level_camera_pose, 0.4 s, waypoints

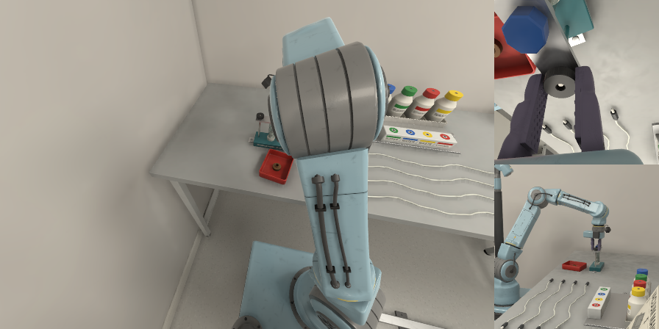R 136 365 481, 0 100 0, 37 0 93, 24. Camera 489, 0 79 61, 100 0 0
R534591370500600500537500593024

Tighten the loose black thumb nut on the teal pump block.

R536591368500600500596500529016
